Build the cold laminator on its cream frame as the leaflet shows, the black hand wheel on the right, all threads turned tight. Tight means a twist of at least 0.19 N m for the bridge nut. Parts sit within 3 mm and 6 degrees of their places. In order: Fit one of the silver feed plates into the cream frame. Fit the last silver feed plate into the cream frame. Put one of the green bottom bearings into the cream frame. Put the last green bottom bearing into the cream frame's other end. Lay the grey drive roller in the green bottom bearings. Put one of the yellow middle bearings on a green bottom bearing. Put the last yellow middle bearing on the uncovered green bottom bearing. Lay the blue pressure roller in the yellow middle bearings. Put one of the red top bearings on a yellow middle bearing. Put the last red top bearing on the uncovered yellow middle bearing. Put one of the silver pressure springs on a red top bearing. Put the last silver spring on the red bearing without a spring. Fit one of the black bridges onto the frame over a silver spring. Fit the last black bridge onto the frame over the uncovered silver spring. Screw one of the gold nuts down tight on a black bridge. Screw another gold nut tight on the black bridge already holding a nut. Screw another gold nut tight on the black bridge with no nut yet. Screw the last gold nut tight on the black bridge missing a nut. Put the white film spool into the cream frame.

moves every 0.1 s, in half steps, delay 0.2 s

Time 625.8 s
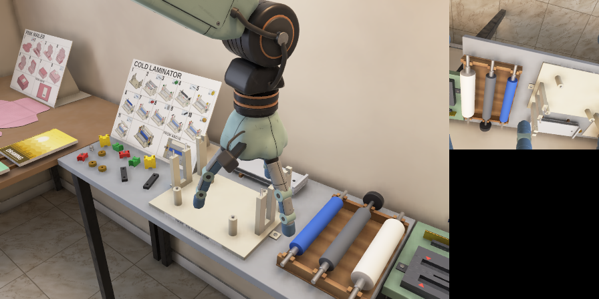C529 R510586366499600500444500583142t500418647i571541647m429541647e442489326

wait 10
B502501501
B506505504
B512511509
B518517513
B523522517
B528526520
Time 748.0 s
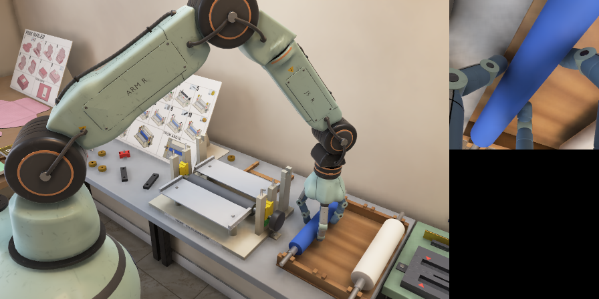C529 R557651426499600500577501437056t500475650i536522647m465522647e499525412

Rt500519493i489490497m511489497
Rt500521491i490488497m510487497
Rt500522490i492486497m509485497
Rt500522489i493484496m508484496
hold
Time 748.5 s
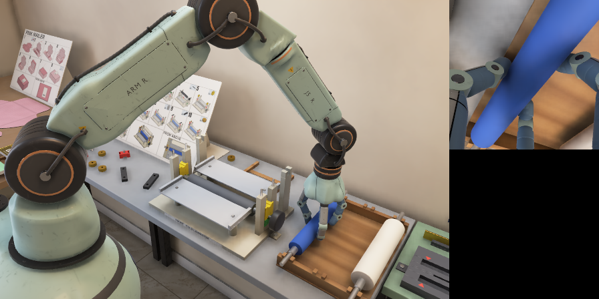C529 R557651426499600500577501437051t500478649i532522647m467521647e499525412

hold
hold
hold
R500496500
R500494500
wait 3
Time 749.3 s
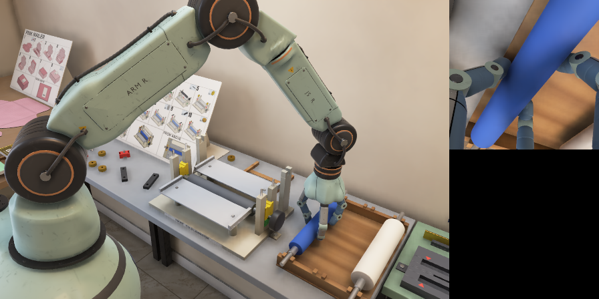C529 R557651426499600500577501437051t500477649i532521646m467521647e499525412

R500484500
R500468500
R498448500500498498500
R494430500500496500500
R486412505500490500500
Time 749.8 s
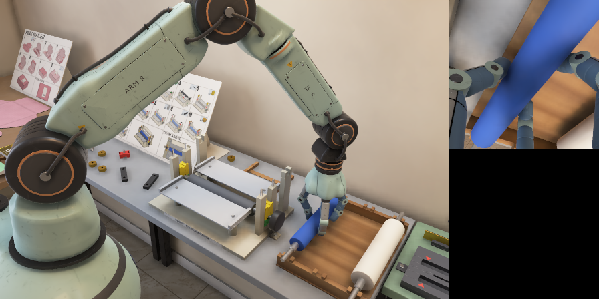C529 R557643426499600500578501437051t500477649i532521646m467521647e496522412

R475404510500482500500
R465412516500474500500
R457424519498468502500
R453438521498466502500
R453452521500464500500
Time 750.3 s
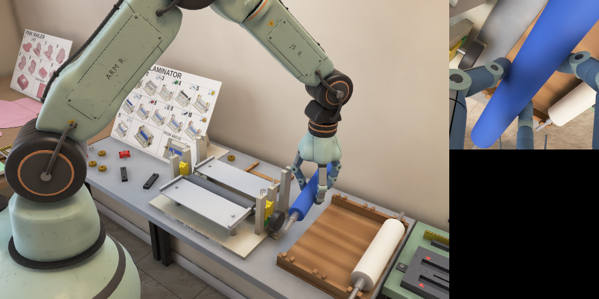C529 R549622429499600500588500453051t500477649i532521646m467521647e483507410

R453464521500464500500
R451470523500464502500
R451476521500464502500
R451480521500464502500
R451484521500464500500
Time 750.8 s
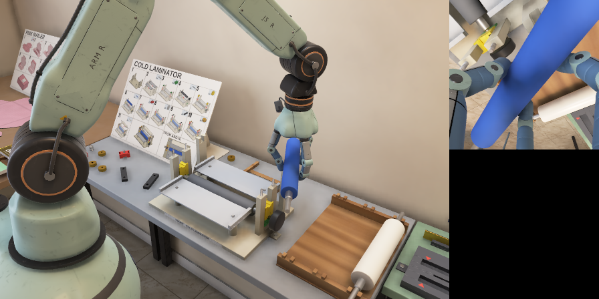C529 R536613435499600500599501486051t500477649i532521646m467521647e471499410

R451488521500464500500
R451490521500464502500
R453492521500464502500
R453496521500464500500
R451500521500464500500
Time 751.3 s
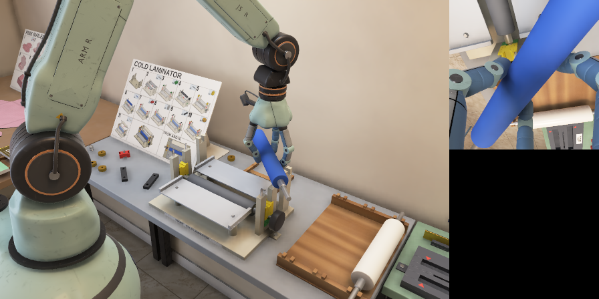C529 R522611441499600499597501524051t500477649i532521646m467521647e462495410

R451502521500464502500
R453504521500464502500
R451508521500464500500
R451510521500464500500
R453512521500466502500
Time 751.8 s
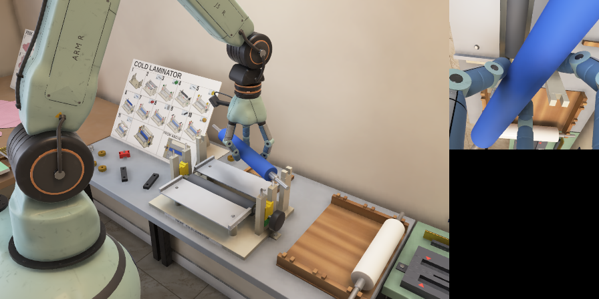C529 R510613446499600499585501553051t500477649i532521646m467521647e456493410

R453518521500466502500
R459522519500470500500
R469522514500476500500
R478522507502484502500
R488518505502492502500
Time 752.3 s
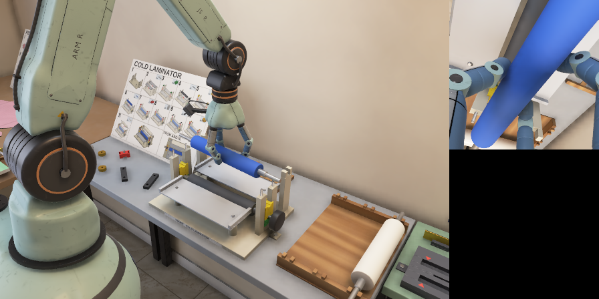C529 R498619452499600499565501576051t500477649i532521646m467521647e453493412

R494510500
hold
hold
hold
hold
hold
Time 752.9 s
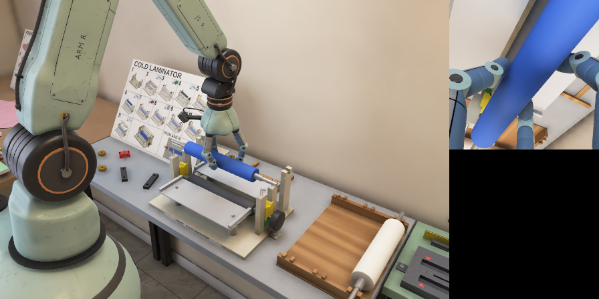C529 R497621452499600499563501578051t500477649i532521646m467521647e454493414

R502498502
hold
R500498500
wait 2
R500504500
R500512500
R498518498498500498500
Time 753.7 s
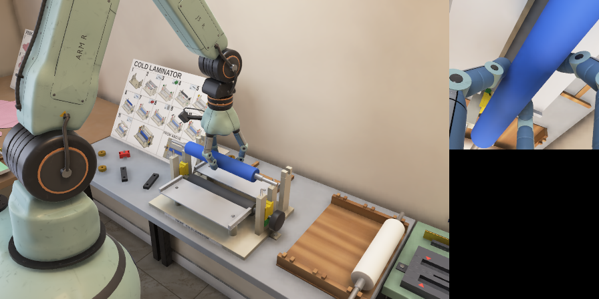C529 R497622452499600499563501577051t500477649i532521646m467521647e455494414

R498522500
R498528500
R500534500
R500536500
R500534498
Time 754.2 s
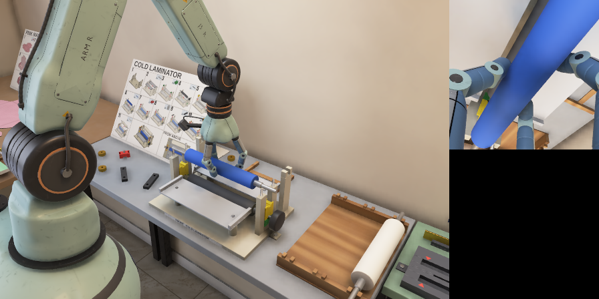C529 R496629452500600498563502577051t500477649i532521646m467521647e459497418

R500526498
R500520500
R500514500
R500508500
hold
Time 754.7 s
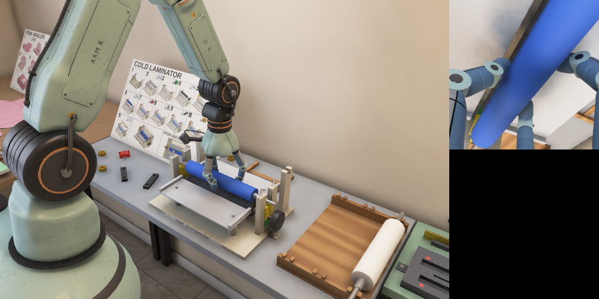C529 R497637452500600498563502577051t500477649i532521646m467521647e463500422

hold
hold
Rt500495499i509505500m490506500
Rt500493498i512507501m488507501
Rt500493497i513508501m487508501
Rt500492498i512507500m488506499
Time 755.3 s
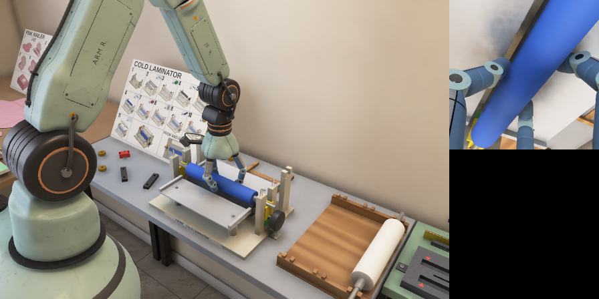C529 R497638452500600498563501577057t500475648i535523647m464523647e464501423

R500504500t500490500i504501499m497500499
Rt500494501i499497499m502497499
Rt500498501
hold
Rt500501500
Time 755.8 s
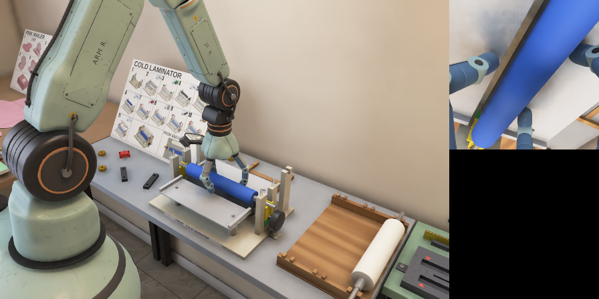C529 R497638452500600498563501577079t500463647i546527646m454527647e464501423

Ri499499500m501499500
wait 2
R500486500
R500470500
R496450502
R492436506500498500500
R481428517500494500500
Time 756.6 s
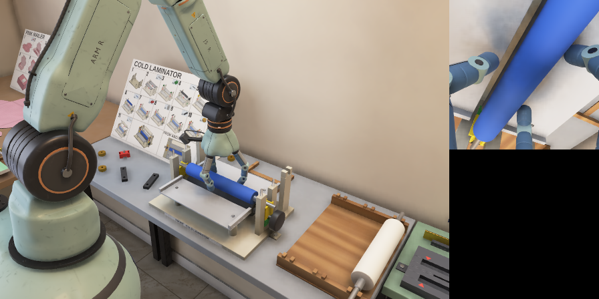C529 R497634452500600498563501577076t500464647i544526646m456526647e460498419

R470428528498490500500
R453438543498484500500
R439452556500478502500
R426470567500474502500
R415484577500472502500
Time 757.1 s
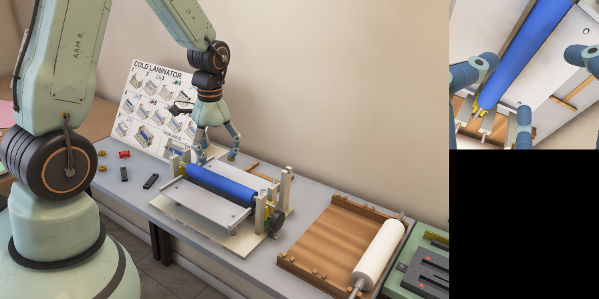C529 R486615461500600498553502585076t500464647i544525646m456526647e448491413

R407500584502468502500
R407512584502468502500
R409520582500468502500
R409526582500468502500
R409534582502468502500
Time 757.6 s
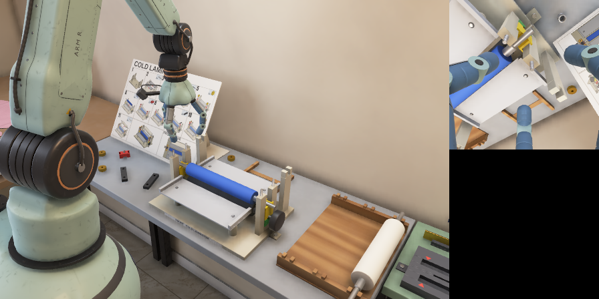C529 R465614481501600498530502595076t500464647i544525646m456526647e443494422

R411540582502468502500
R413544578502470502500
R413548578502470502500
R415552577502470502500
R419554575502472502500
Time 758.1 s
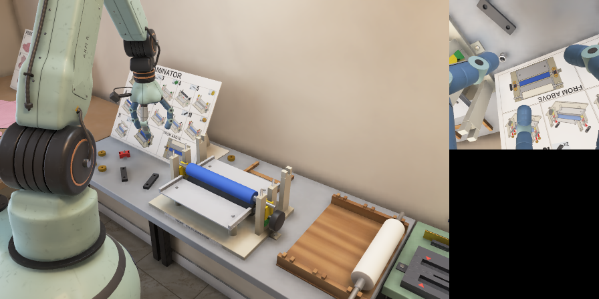C529 R440624502501600498500502600076t500464647i544525646m456526647e437504441

R422558571502472502500
R430558563502476502500
R443556552502480502500
R458548539502484502500
R475538524502490500500
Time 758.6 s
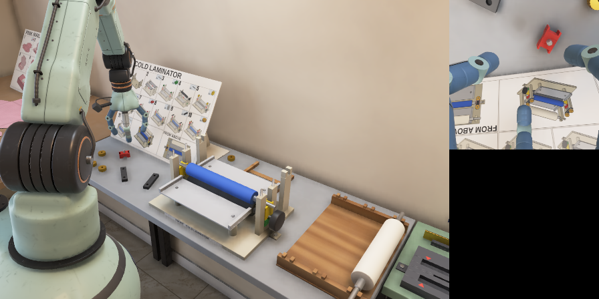C529 R418640522501600498474502597076t500464647i544525646m456526647e427520458

R489528513
R496516504
hold
R500500500
hold
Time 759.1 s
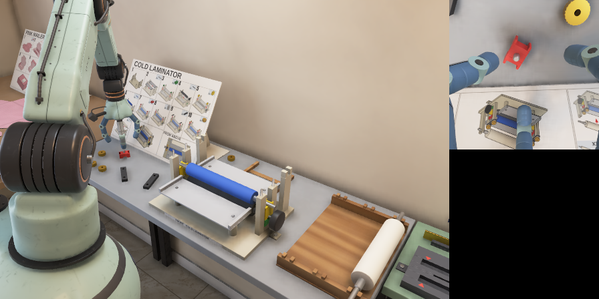C529 R414646526501600499470501595076t500464647i544525646m456526647e425525462

Ri492495500m508495500
Ri486492502m515491501
Ri486492502m515491501
Ri486492501m515492501
Ri485491499m514492499
hold
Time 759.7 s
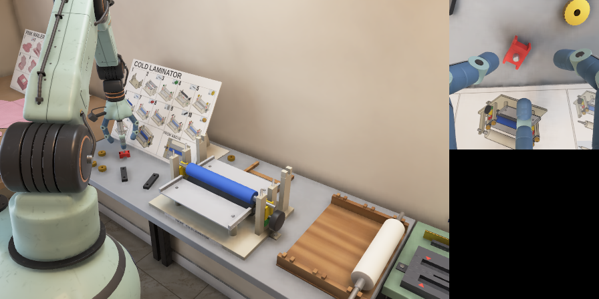C529 R414646526501600499470501595055t500464647i531518648m470517648e425525462

hold
hold
hold
hold
R500510500500498502500
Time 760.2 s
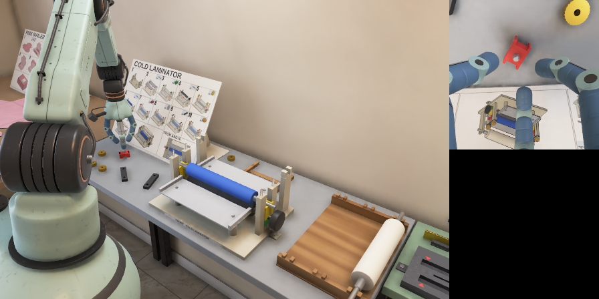C529 R414646526501600499470501595036t500464647i518510647m482511647e425525462

R498522498
R498532498
R500538500500498500500
R500532500
R500522500
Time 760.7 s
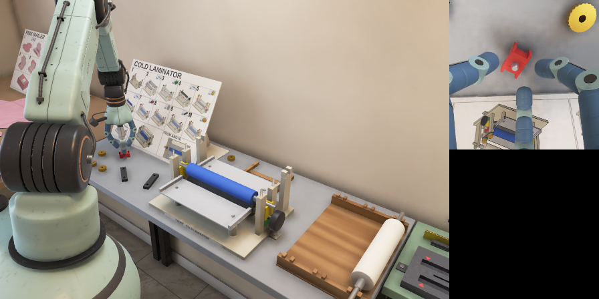C529 R414652525500600499468501595036t500464647i518510647m482511647e425528465

R500512500
hold
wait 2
Rt500506501i496498501m504498501
hold
Rt500507500
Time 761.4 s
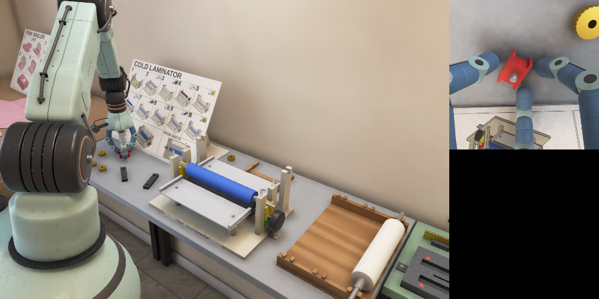C529 R414655525500600499468501595034t500465647i518510647m482510647e425530466

Rt500508499i495497498m505497499
Rt500509499i495497499m505497499
Rt500508499i495497499
Rt500508499i495496498m505496498
Rt500510498i494495497m506494497
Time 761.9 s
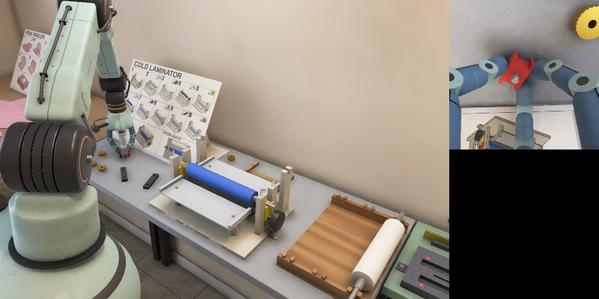C529 R414655525500600499468501595022t500474648i513508648m487508648e425530466

Rt500511497i493493496m506493497
Rt500514495i494492496m506491496
R500500500t500514494i495491496m505490496
Rt500515494i495490496
R500498500
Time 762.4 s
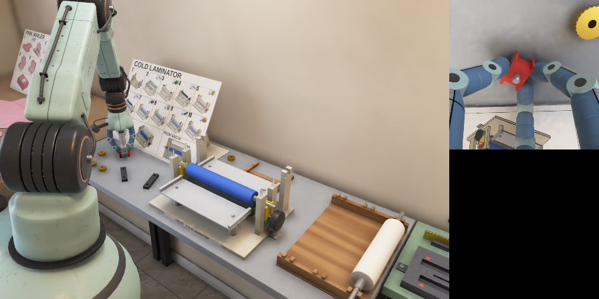C529 R414655525500600499468501595019t500476648i512508648m488508648e425530466

R500486500
R502472498
R508454494
R515436487500498500500
R534426472500494500500
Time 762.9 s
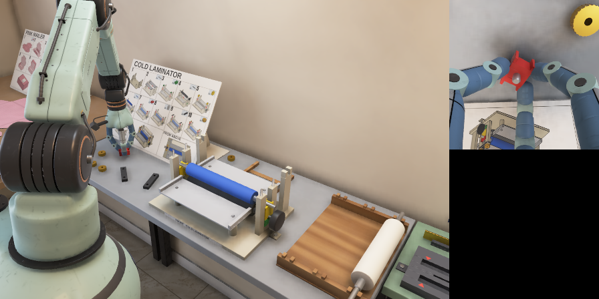C529 R414651525500600499468501595019t500476648i512508648m488508648e425526463

R553422455498492500500
R568426442498490500500
R578434433500488500500
R584442429500488500500
R588446426498488500500
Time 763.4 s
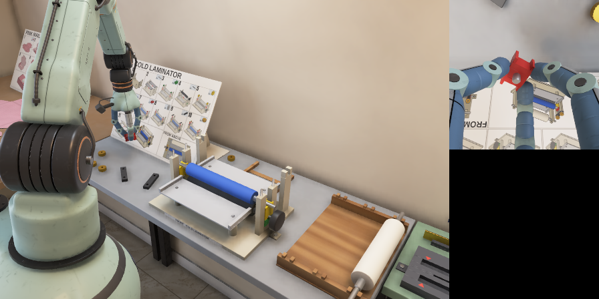C529 R429630512499600500461500592019t500476648i512508648m488508648e433509448

R589454422498488500500
R589460422498486498500
R591462422498486498500
R591466422498486500500
R593470422498486500500
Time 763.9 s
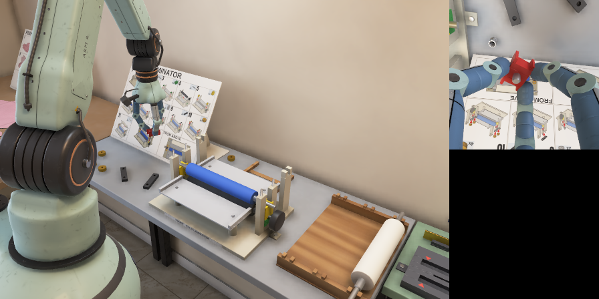C529 R451618493499600500451500587019t500476648i512508648m488508648e442496428

R593472420498486498500
R595476420498486498500
R595480418500486498500
R595484420500486498500
R597486418498486498500
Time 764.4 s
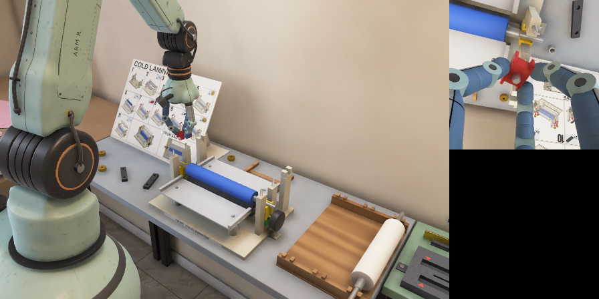C529 R476610472498600500440499580019t500476648i512508648m488508648e445491413

R597492418498486498500
R597498418498486498500
R597504418498486498500
R597512418498486498500
R589526424498488498500
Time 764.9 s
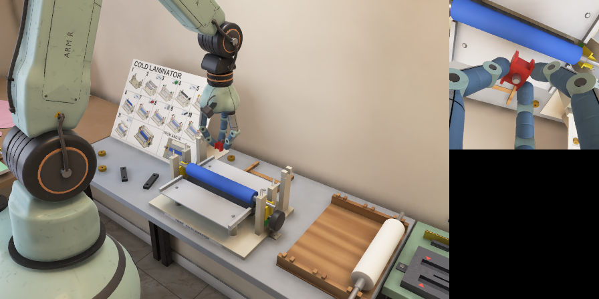C529 R502608449498600500430499571019t500476648i512508648m488508648e451491407

R578536435498490498500
R559546452498492498500
R538550468500494498500
R521544483
R508530494
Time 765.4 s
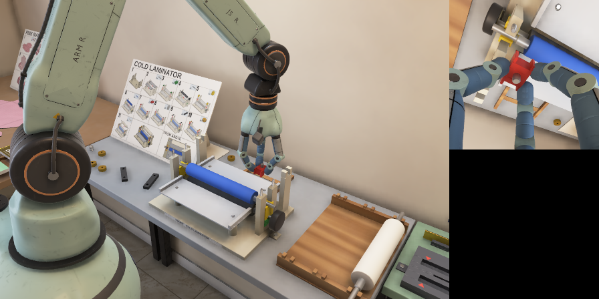C529 R522617432498600500423499564019t500476648i512508648m488508648e464496408

R502516498
hold
hold
hold
R500502500
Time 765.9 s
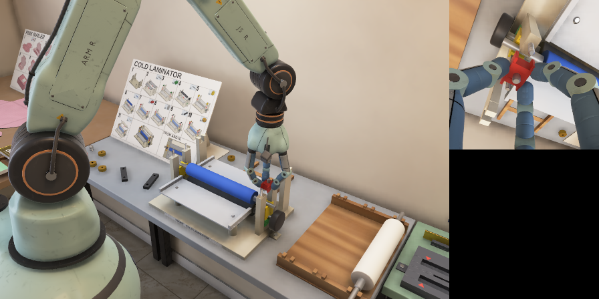C529 R523622431499600500423500563019t500476648i512508648m488508648e467497409

R498506498498498498500
R496506498
R498504500500500498500
R500504500
R500506500
R500508500
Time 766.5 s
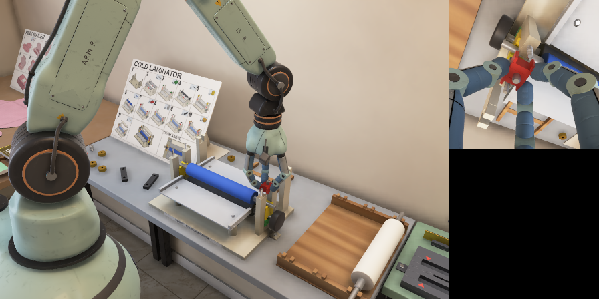C529 R523624430501600499422501563019t500476648i512508648m488508648e467497409

R500510500
hold
R500502500
hold
hold
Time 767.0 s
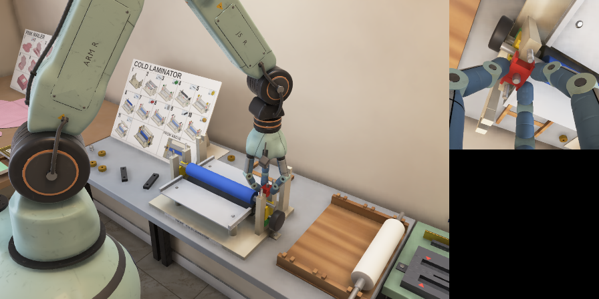C529 R523625430501600499422501563019t500476648i512508648m488508648e468498410

R500508500
R500518500
R500528500
R502532500
R502524500
R500516498
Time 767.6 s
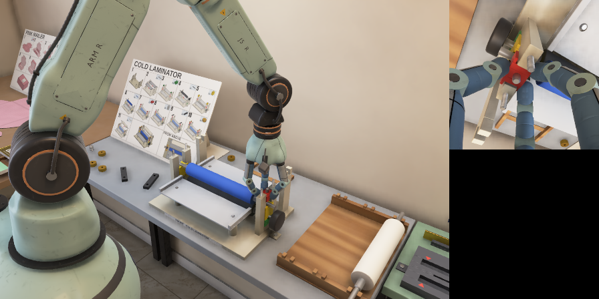C529 R523631430500600499422501563019t500476648i512508648m488508648e472500411

R500508498
hold
hold
Rt500495499i504502500m496502500
hold
Rt500496499
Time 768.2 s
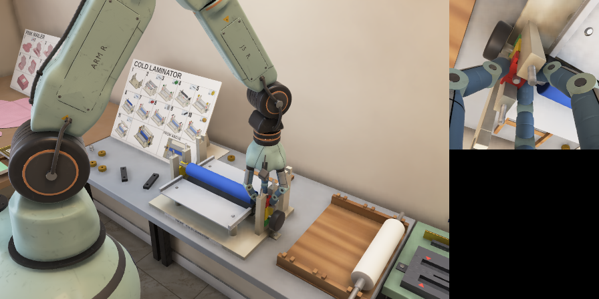C529 R523633430500600499422501563021t500475648i512509648m488509648e473501412

Rt500494499i504501499m495502500
Rt500492500i504501499m496501500
Rt500491500i505501500m498500500
Rt500494501i502501501m501499500
Ri499500501m502499500
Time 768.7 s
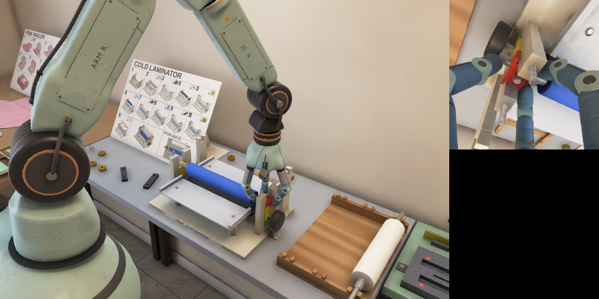C529 R523633430501600499422501563036t500464647i518512647m482511648e473501412

hold
Rm502499500
Rm503498500
Rm504498500
Rm504498500
